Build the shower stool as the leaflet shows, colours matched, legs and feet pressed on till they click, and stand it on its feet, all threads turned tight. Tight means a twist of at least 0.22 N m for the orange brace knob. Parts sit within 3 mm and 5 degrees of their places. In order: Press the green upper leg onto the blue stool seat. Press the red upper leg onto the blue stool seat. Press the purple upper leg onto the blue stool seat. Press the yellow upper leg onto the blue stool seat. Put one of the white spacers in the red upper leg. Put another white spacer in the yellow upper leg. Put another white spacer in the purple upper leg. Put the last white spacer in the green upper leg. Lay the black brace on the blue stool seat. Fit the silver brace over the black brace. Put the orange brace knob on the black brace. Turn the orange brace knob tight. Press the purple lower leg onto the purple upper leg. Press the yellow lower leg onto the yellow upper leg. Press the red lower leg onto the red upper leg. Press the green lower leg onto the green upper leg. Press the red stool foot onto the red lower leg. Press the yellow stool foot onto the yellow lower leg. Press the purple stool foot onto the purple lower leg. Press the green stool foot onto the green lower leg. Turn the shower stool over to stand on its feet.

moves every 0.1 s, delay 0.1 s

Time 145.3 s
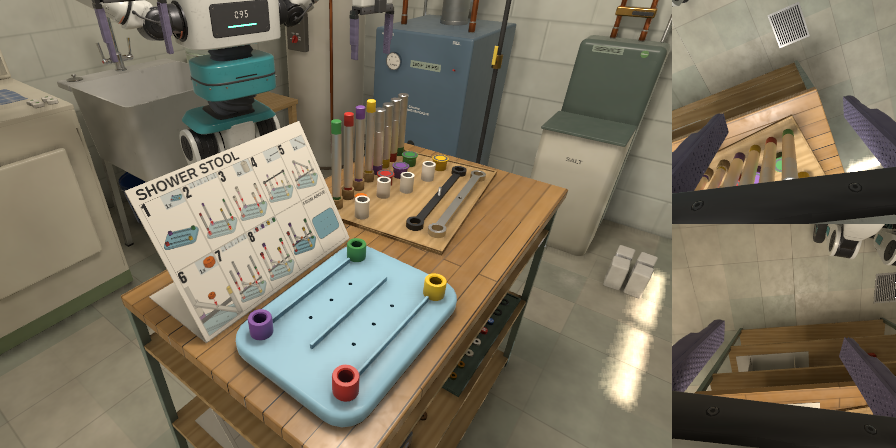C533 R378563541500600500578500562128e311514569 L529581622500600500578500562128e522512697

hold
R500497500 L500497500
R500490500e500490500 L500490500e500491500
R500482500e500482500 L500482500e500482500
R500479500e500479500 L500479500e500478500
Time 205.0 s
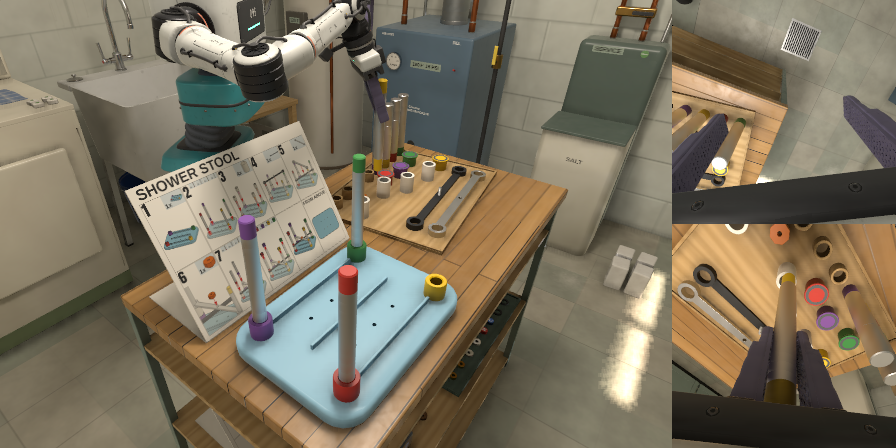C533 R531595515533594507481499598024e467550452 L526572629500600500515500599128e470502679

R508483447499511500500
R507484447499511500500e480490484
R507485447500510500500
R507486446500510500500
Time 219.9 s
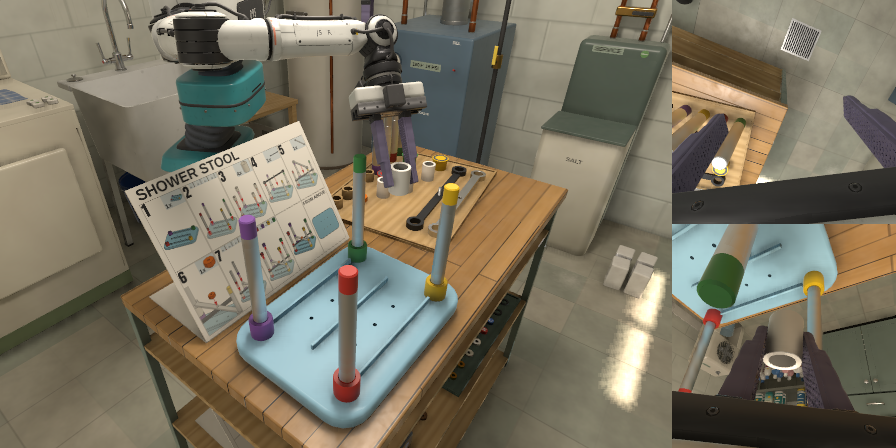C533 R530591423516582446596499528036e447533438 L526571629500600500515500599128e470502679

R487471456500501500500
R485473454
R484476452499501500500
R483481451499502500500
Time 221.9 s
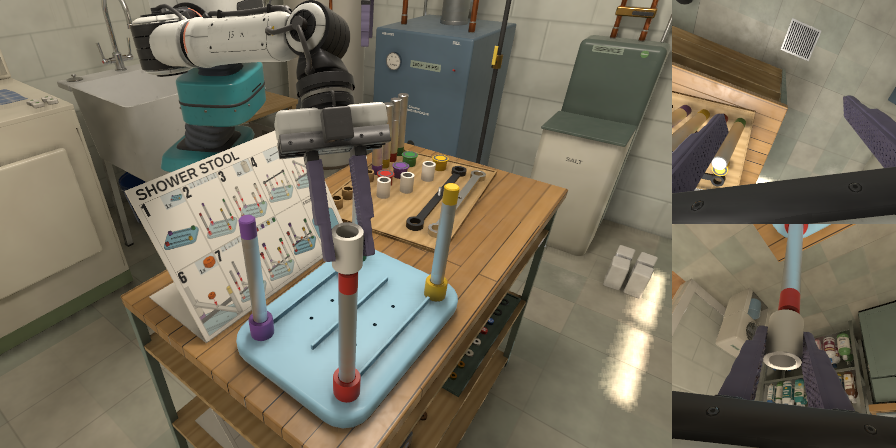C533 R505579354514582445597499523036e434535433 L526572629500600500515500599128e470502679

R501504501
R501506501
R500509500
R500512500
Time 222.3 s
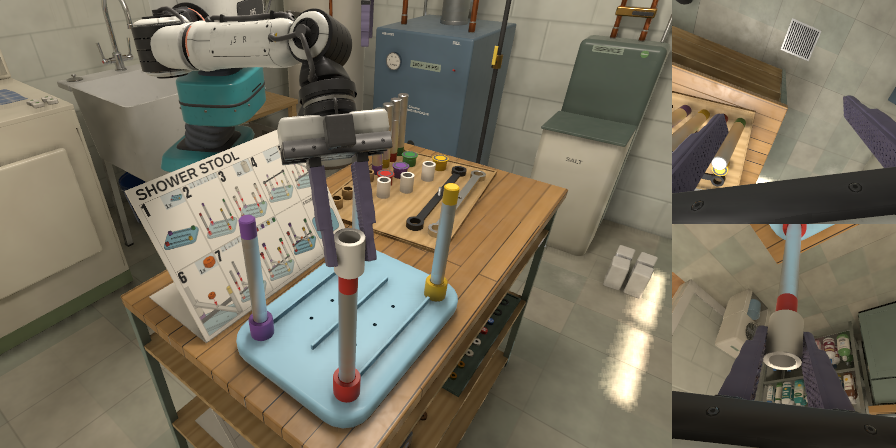C533 R505582355514582444597500523036e434535433 L525572629500600500515500599128e470502679

R500515500
R500520500
R500525500
R500532500
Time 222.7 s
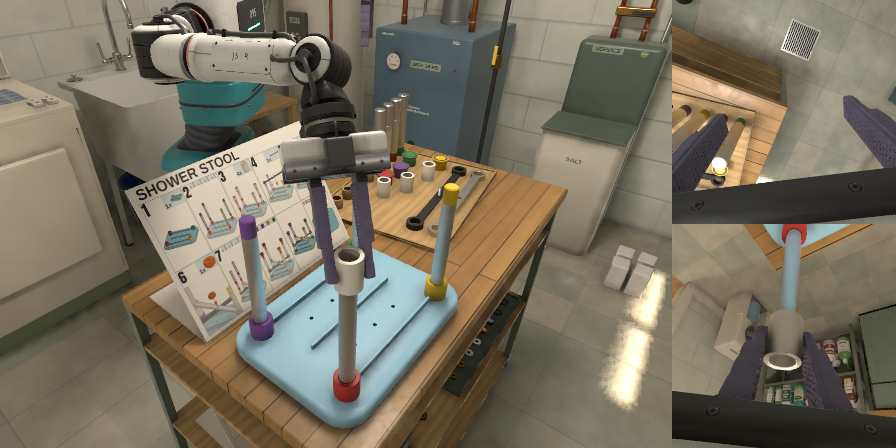C533 R505590355513582444597500523036e433538433 L525572629500600500515500599128e470502679

R500537501e500507499
R500539501
R500539501
R500540500
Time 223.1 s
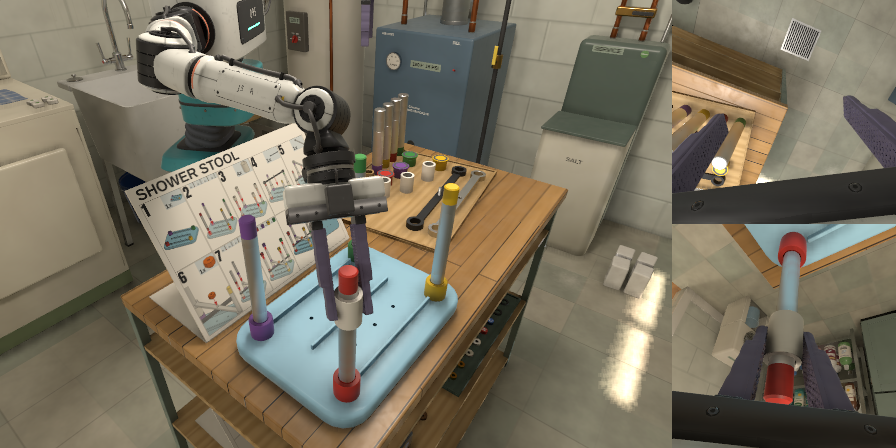C533 R505606355513582444597500523036e433541432 L526572629500600500515500599128e470502679

R500539500
R500538500
R500536501
R500528501
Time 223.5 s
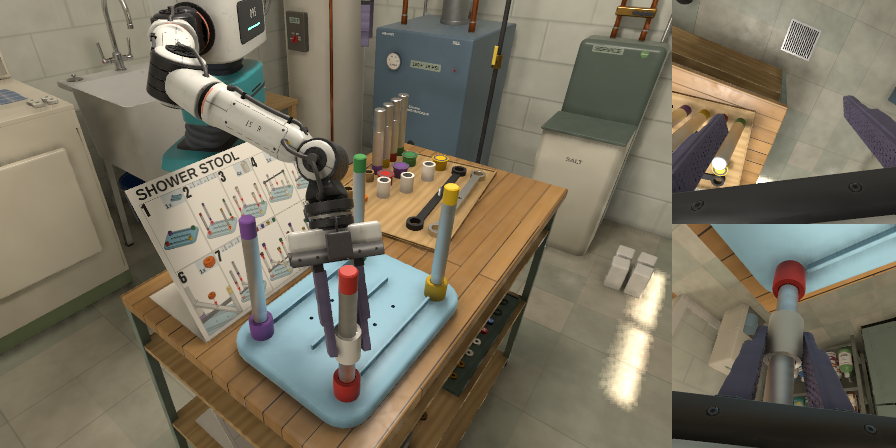C533 R505623355513582445597500523036e436547433 L526572629500600500515500599128e470502679

R500520501
R500515501
R500513500
R500508500
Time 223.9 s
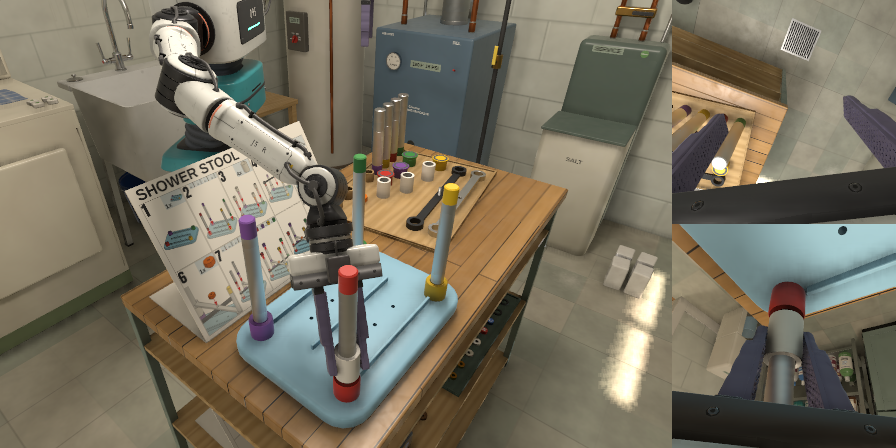C533 R505632355514582444597499523036e438552434 L525572629500600500515500599128e470502679

hold
hold
hold
R500501500501500500515
hold
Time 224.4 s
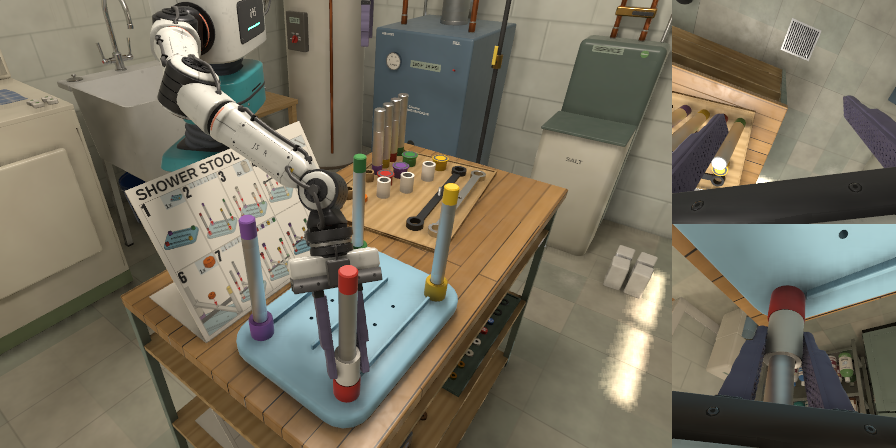C533 R505633355514582444597500523036e439553435 L525572629500600500515500599128e470502679

hold
hold
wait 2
R500500500
hold
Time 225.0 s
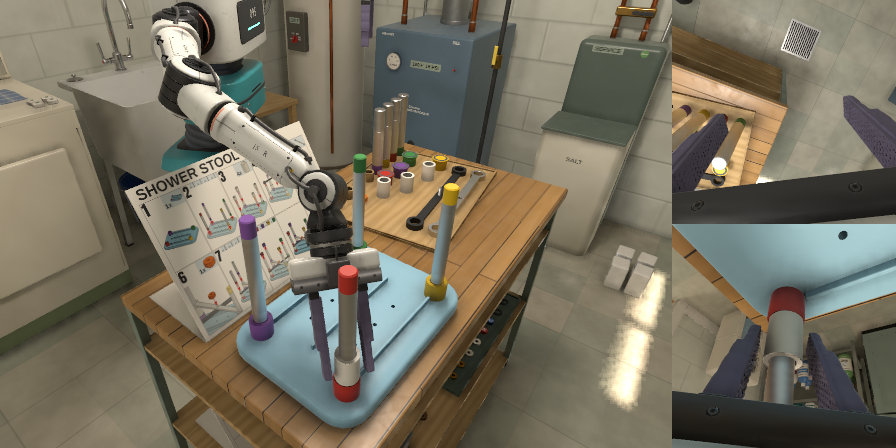C533 R505633355514582445597499523051e439553435 L526572629500600500515500599128e470502679

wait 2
R499493505
R498485510e486486494
R496478514
R494476517
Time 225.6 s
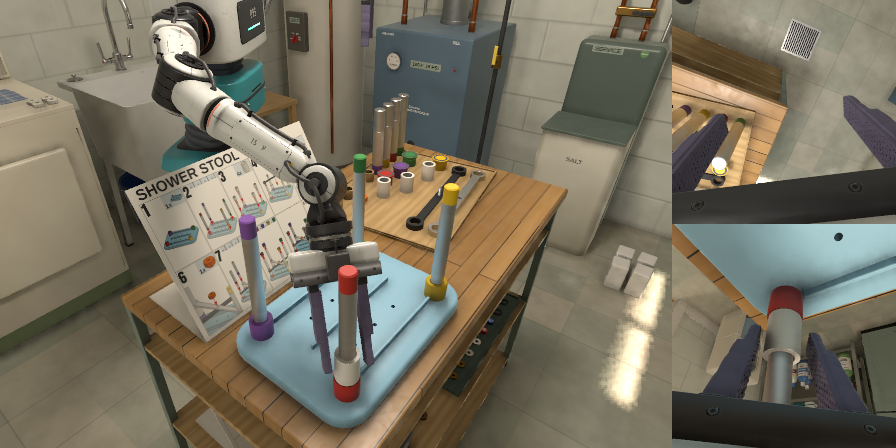C533 R505630357514582445597499523051e436550433 L526572629500600500515500599128e470502679

R491480521
R488484525500500501500
R483484534500498501500
R480481542500497500500
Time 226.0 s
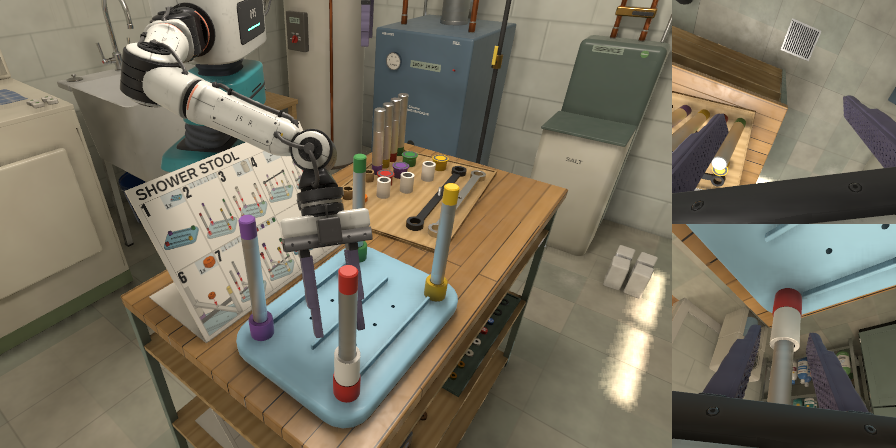C533 R501621366514582445597500523051e425545431 L526571629500600500515500599128e470502679

R479480546500496500500
R480482547500494500500
R482483549501494501500
R484483550501494501500
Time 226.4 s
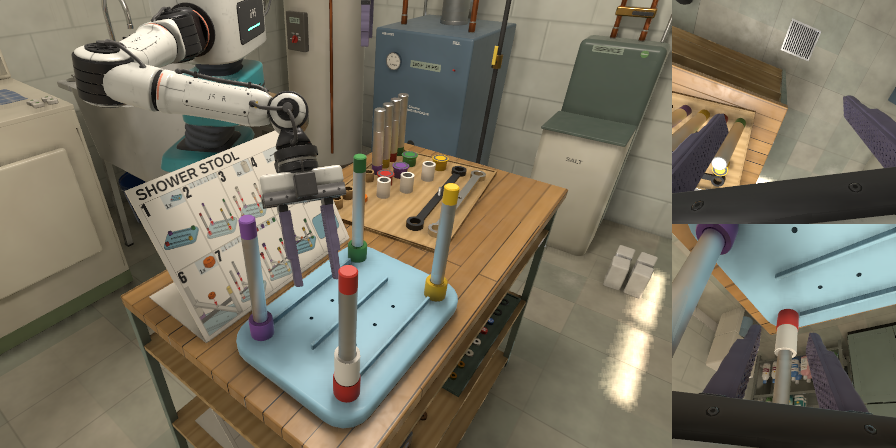C533 R493613386518582445595499530051e406546430 L525572629500600500515500599128e470502679

R488484551501494501500
R492486552501494501500
R498488554501494501500
R504490554501494501500
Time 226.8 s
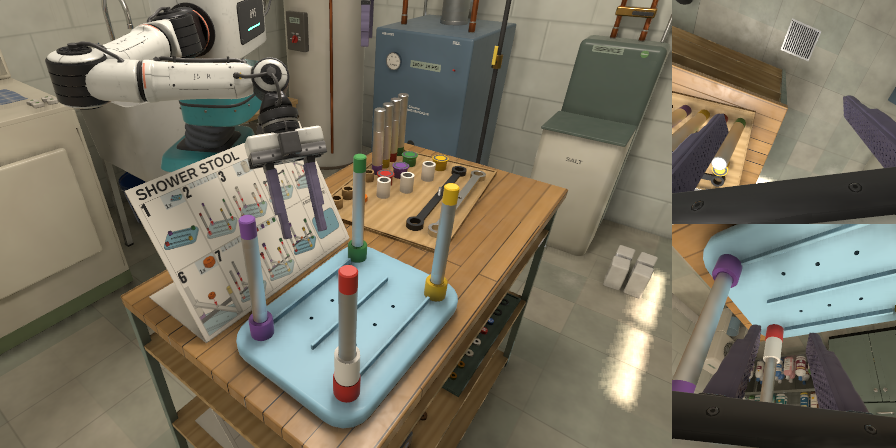C533 R487605408523582447592499539051e398547431 L525572629500600500515500599128e470502679

R510492554500494501500
R515495554500494501500
R519498553501494501500e541491498
R521500552501494500500e547488500 Le500498500
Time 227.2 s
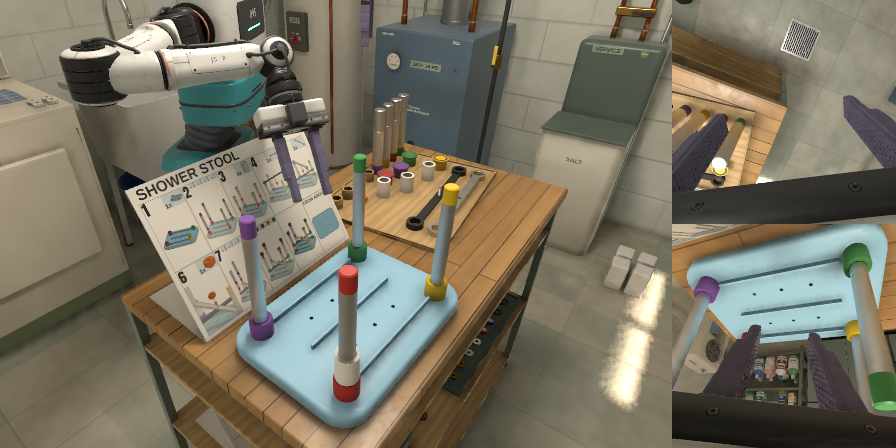C533 R491601432527582449588500547051e407545430 L525572629500600500515500599128e470502679

R522502552501494500500e552488505
R522504552501494500500e554490509
R521506552501494500500e554492513
R520507552500493500500e554493517
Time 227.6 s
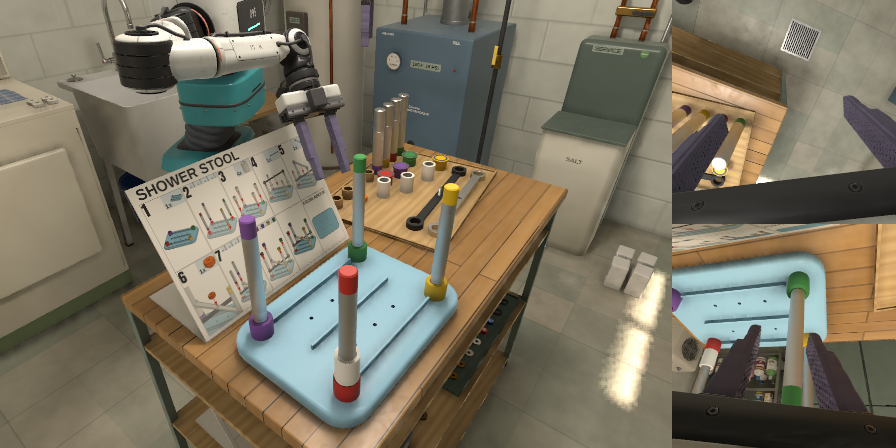C533 R501602454531582452584500554051e429540431 L526572629500600500515500599128e469502679

R518508553500493500500e552496520
R516509553501494500500e550499525
R515510553501494500500e547501528
R515511553501493500500e544502532
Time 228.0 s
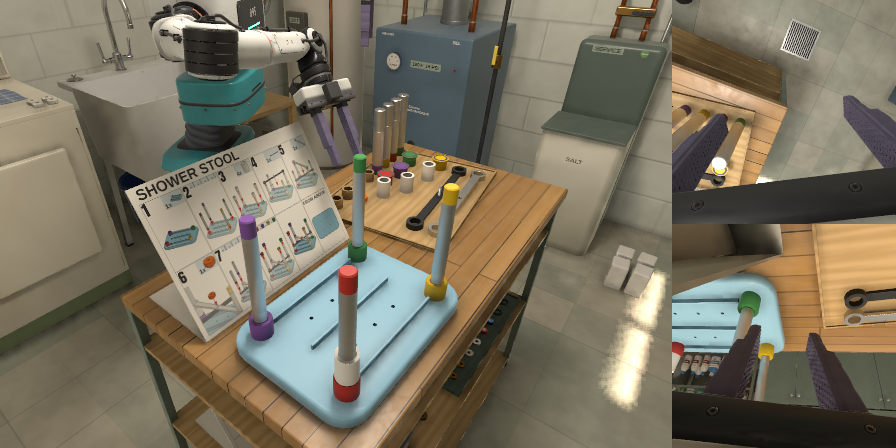C533 R509605478536582455578500562051e453538441 L526572629500600500515500599128e470501679

R515512553500493500500
R514514552500494500500
R514517551501494500500
R515521549501494500500e529511539
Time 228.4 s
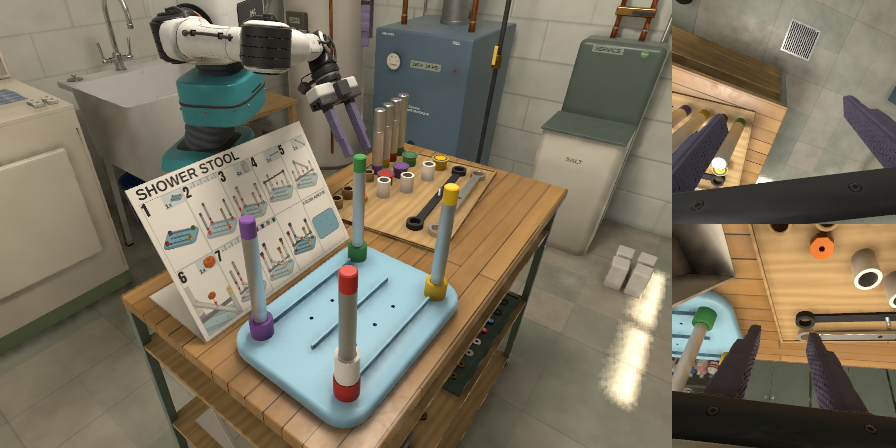C533 R515611501540582458572500569051e472541457 L526571629500600500515500599128e469502679

R518526545501495500500
R520531539501496499500
R520536525
R520535511
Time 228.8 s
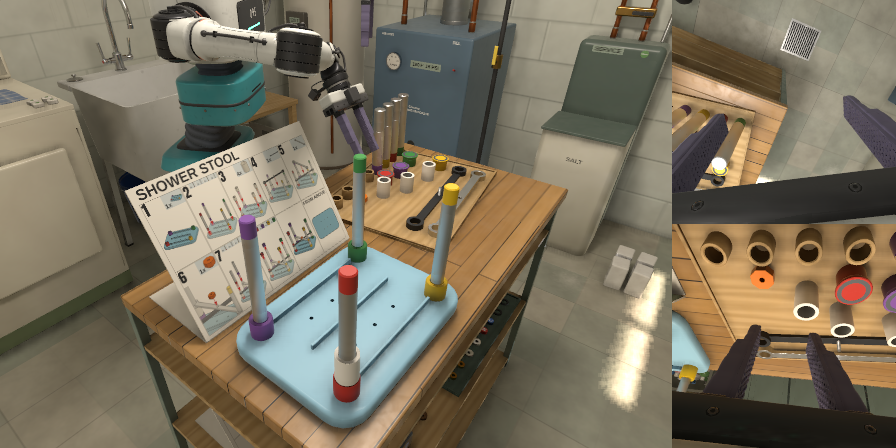C533 R523622521542582461568500574051e483548475 L526572629500600500515500599128e469502679

R515528500500499500500e501512505
R510518495e499506499
R505509496e499502498
hold
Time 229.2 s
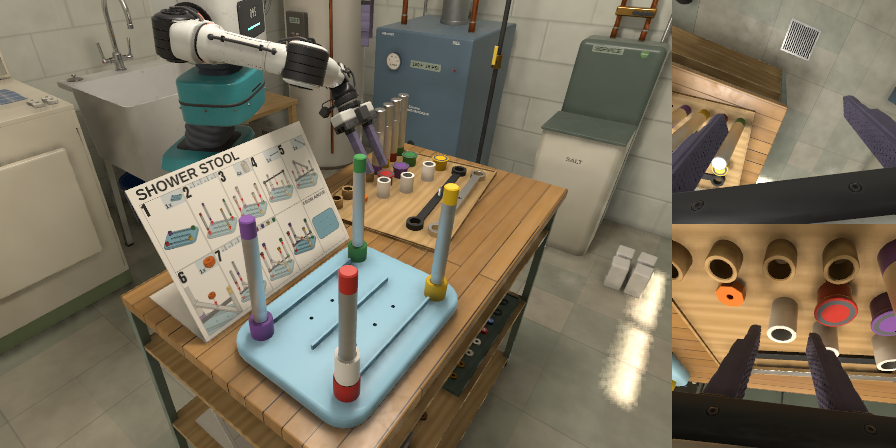C533 R529634523542582462567500574051e485554479 L526572629500600500515500599128e469502679

hold
hold
R502504498
R503510495
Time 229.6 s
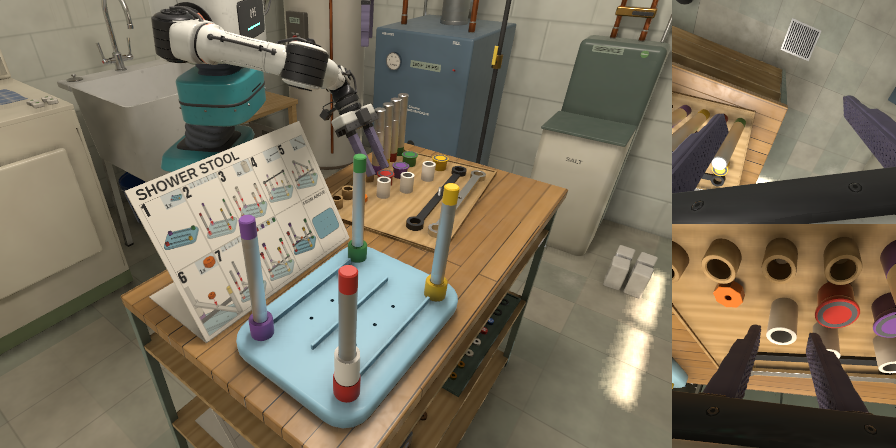C533 R530635522543582462567500575051e485554479 L526572629500600500515500599128e469502679

R505514493
R507516493
R508517492
R509517492
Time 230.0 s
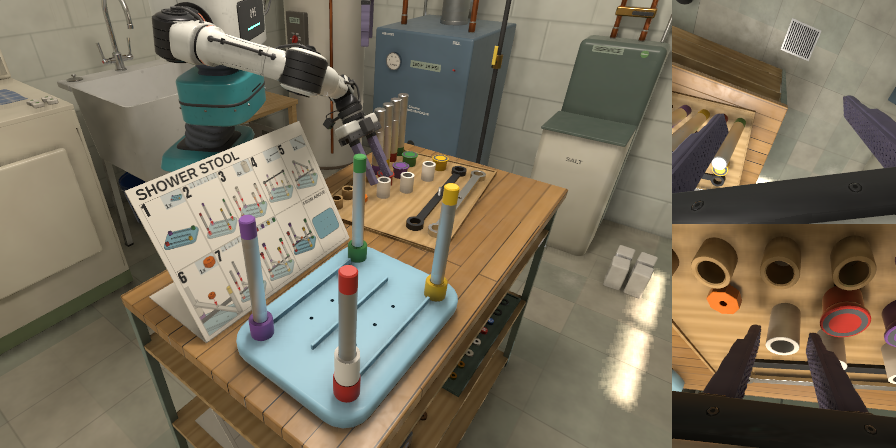C533 R532641519543582462567500575051e484557478 L526572629500600500515500599128e469502679

R507514493
R505510496
R503505498
hold
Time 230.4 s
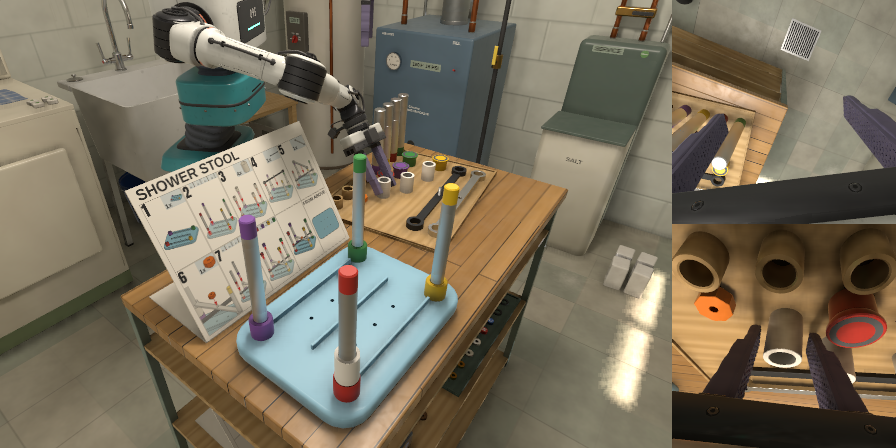C533 R535647517543582462567500575051e483560478 L526572629500600500515500599128e469502679

hold
R499500500500500500460
R500500500500500500460
R500500500500500500460
R500500500501500500463
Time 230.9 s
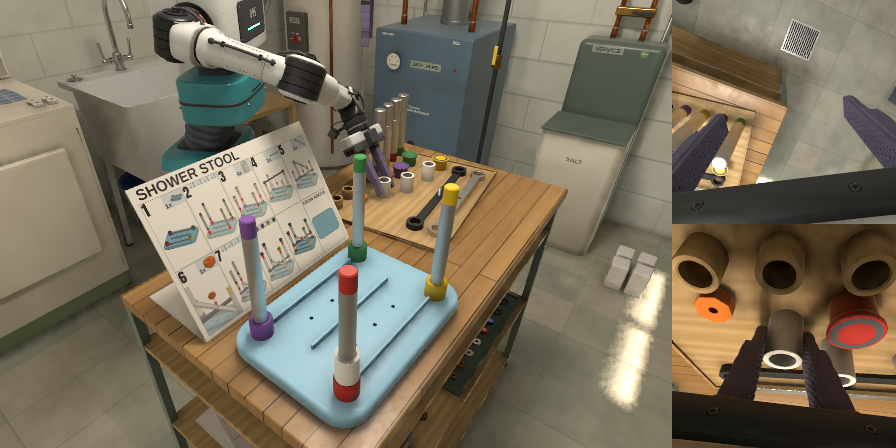C533 R535647517543582462567500575037e483561478 L526572629500600500515500599128e469502679

hold
hold
hold
hold
R500493500
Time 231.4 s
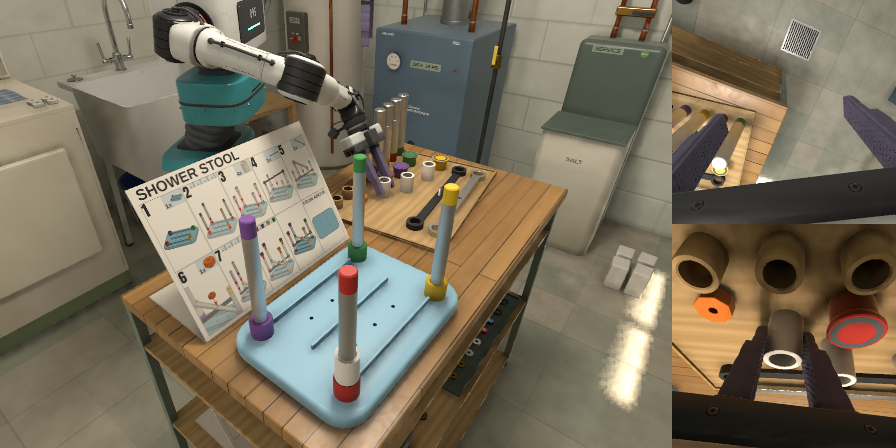C533 R535647517543582463567499575036e483560477 L526572629500600500515500599128e469502679

R501486498e501489497
R503481491e499484491
R504477482
R506471472
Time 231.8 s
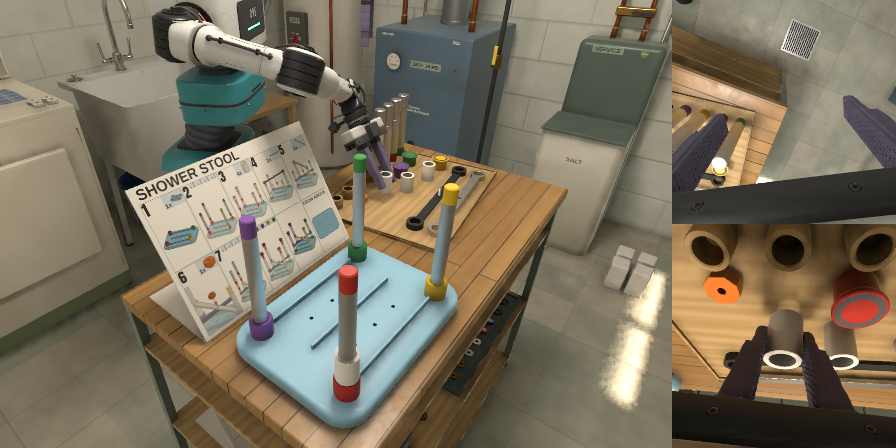C533 R536641514543582463566499575036e483557475 L526571629500600500515500599128e469502679

R507466464
R508463461500498501500
R509463461500496500500e478474468 Le499500500
R509463461499495500500
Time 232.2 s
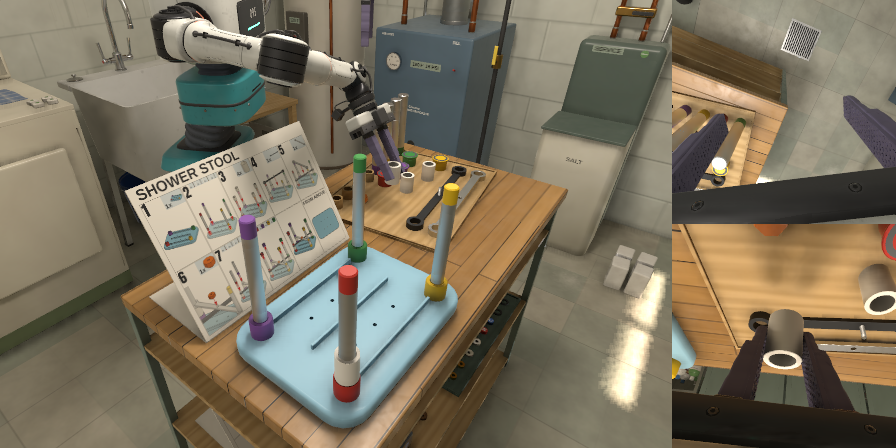C533 R539625498543583464565499576036e476547462 L526572629500600500515500599128e470502679

R508463461499493500500
R508462462500493500500
R508462461500493500500
R508462462500493500500e470484479
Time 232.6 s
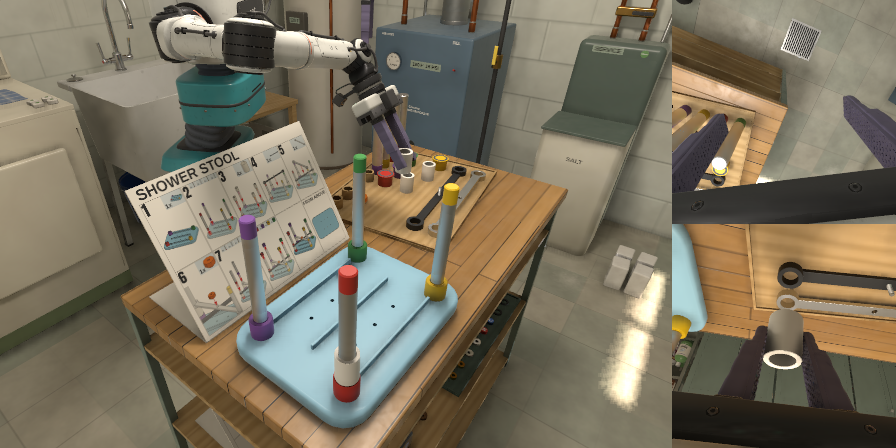C533 R543609482547582469557499583036e464538449 L526572629500600500515500599128e469502679

R507462462499493500500
R506462462499492500500
R506462461500492500500
R506464459500493499500
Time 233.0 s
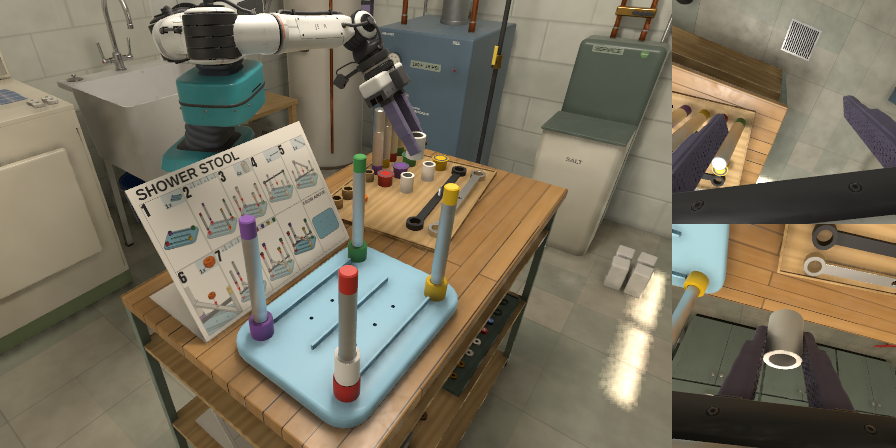C533 R545592465550582474546500589036e451533441 L526572629500600500515500599128e469502679

R505467458499493499500
R505470456499492500500
R505473454500492500500e486496495
R506478451500493500500e488498496
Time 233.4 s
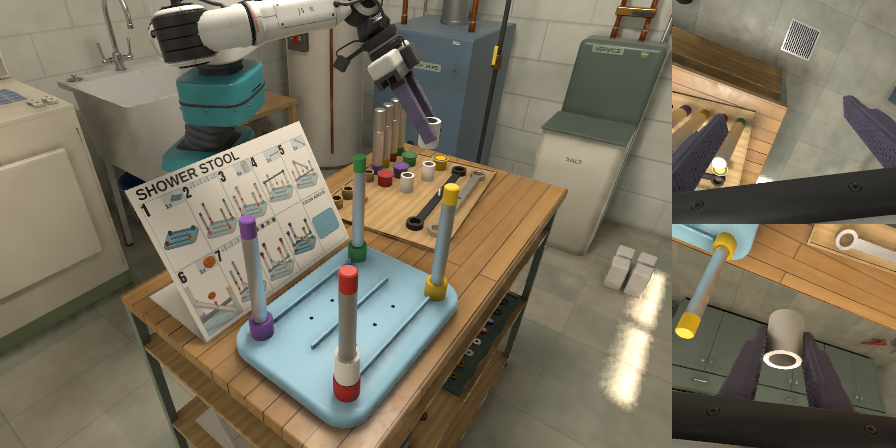C533 R548578446553582480536499593036e441532436 L526572629500600500515500599128e469502679

R506482449499493499500e495498498
R506489448499492500500
R506494449499493499500
R505505456499495499500
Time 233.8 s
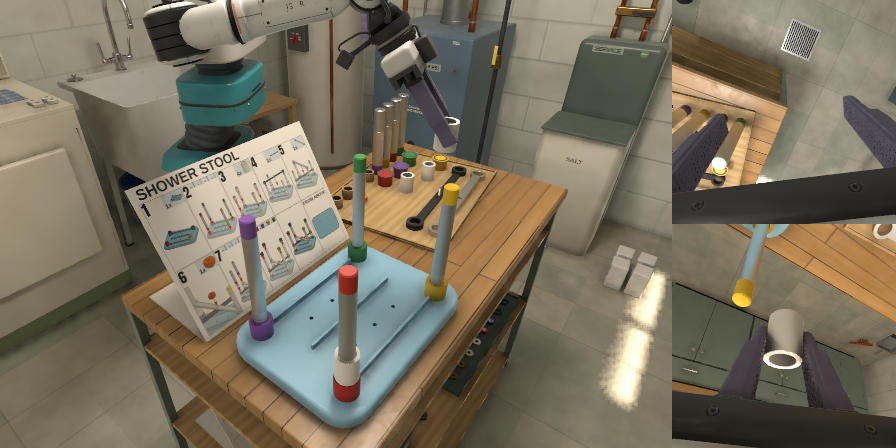C533 R550571423555582487525499597036e439531435 L525572629500600500515500599128e469502679

R504513465499497500500
R503516479
R501514492
R499508498
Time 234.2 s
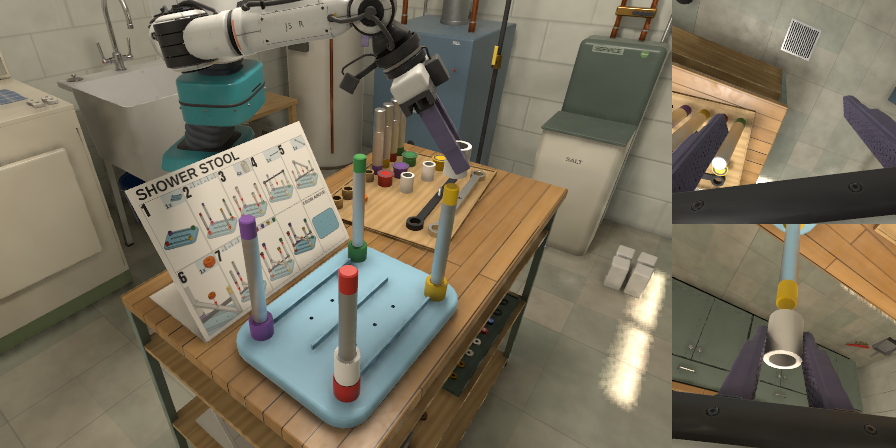C533 R552576411556582489521499598036e442534436 L526572629500600500515500599128e469502679

R499503500
R500501500500499500500
hold
hold
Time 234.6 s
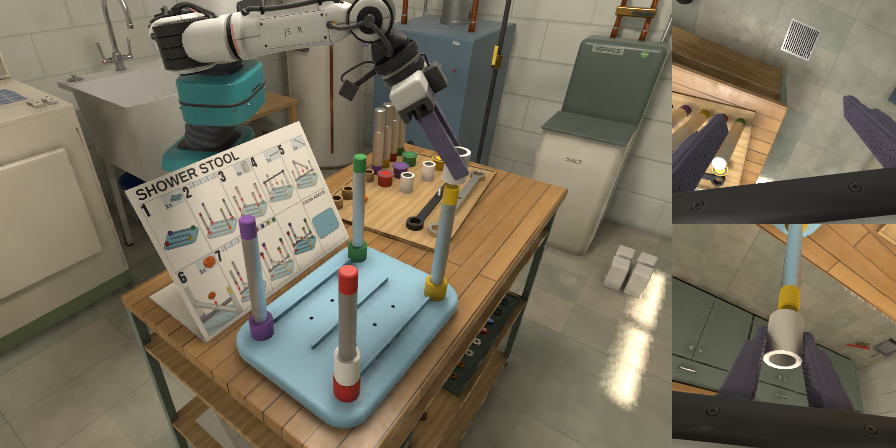C533 R551578410556582489520500598036e441535436 L526572629500600500515500599128e469501679

R500502501
R500504501
R500505501500500501500
R500506501
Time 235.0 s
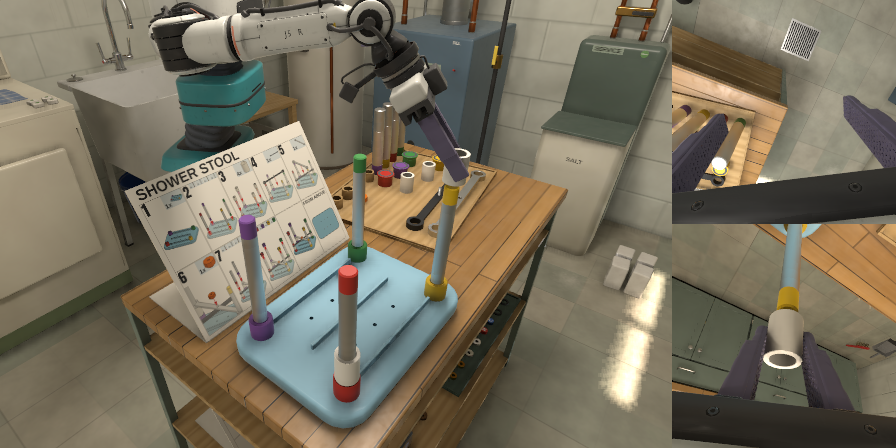C533 R551579411556582489520500598036e441535436 L526572629500600500515500599128e469501679

R500508501
R499509500
R499511500
R500515500
